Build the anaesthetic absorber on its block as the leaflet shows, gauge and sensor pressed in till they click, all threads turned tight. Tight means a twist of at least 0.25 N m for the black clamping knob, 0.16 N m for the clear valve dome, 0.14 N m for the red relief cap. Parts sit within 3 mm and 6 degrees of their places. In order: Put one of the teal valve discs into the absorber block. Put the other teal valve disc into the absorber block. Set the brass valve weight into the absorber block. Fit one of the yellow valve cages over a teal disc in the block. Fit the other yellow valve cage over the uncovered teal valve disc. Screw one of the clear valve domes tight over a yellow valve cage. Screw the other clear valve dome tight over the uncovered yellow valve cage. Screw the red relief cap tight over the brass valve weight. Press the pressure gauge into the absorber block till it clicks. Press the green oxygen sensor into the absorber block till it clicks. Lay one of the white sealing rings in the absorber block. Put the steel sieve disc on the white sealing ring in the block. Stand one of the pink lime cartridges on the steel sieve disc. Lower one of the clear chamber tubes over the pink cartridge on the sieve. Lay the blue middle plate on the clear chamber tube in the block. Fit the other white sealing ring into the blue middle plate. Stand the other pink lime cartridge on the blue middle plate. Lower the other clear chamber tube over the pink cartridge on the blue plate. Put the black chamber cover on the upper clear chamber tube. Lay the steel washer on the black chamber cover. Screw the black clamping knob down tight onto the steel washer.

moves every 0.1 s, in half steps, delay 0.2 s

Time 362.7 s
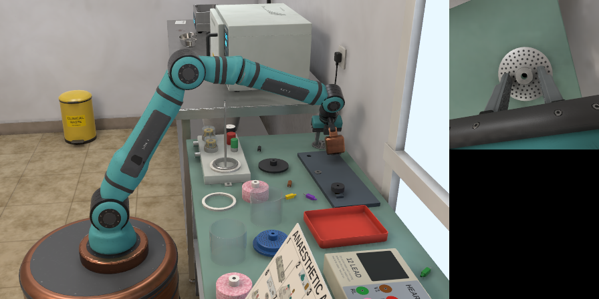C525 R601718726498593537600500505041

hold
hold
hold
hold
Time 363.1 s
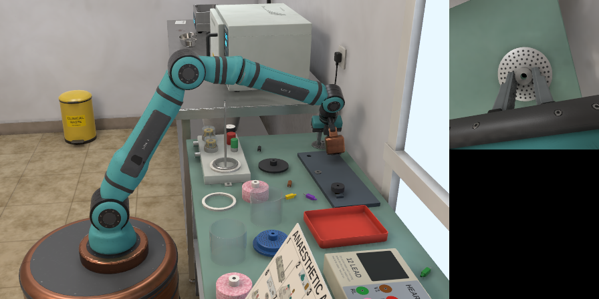C525 R601718726498593537600500505025

hold
R496474498
R490448494
R472418482
R451400467
R431396453
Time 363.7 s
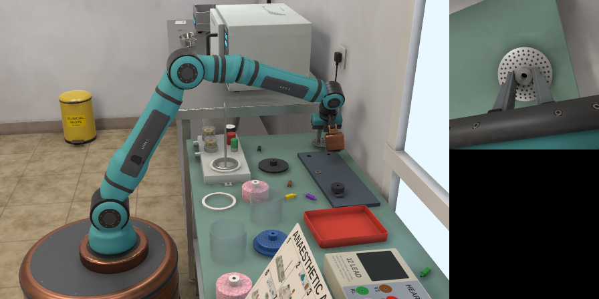C525 R601713726498593537600500505025

R417402445
R411412440
R407414438
R405416436500498500500
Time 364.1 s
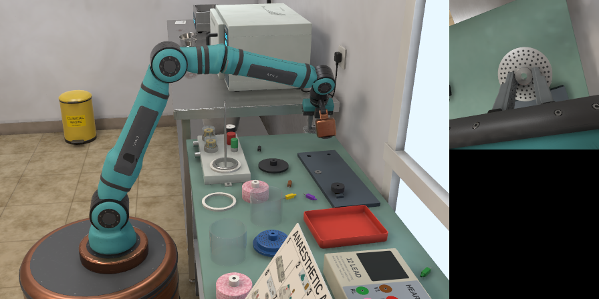C525 R591698719498593537600500504025

R403418436
R403418436
R403418435
R403420435500498500500
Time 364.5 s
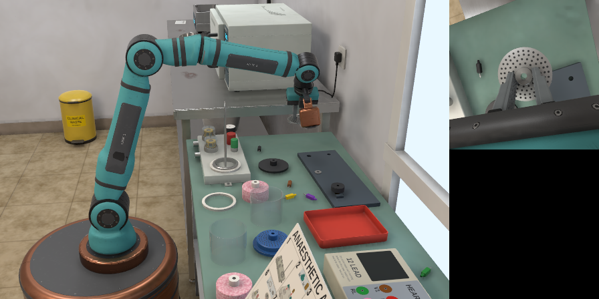C525 R572682707498593537600500505025

R403420435
R403422435
R404420435
R402422435
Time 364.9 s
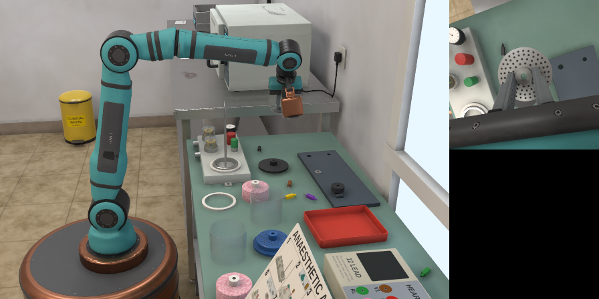C525 R557670697498593538600500505025

R402424435500498502500
R400426433
R400428432
R398432432500498500500
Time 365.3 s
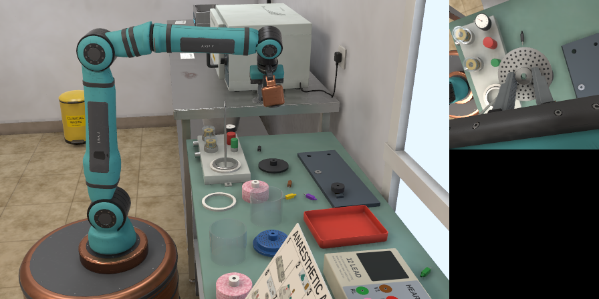C525 R540657685498593538600500506025

R398438430
R398448430
R404462434
R418488444
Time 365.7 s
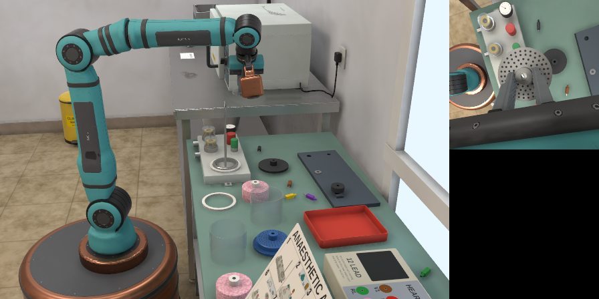C525 R520644672498592538600500507025

R436514456
R462530472
R480534486
R494524496
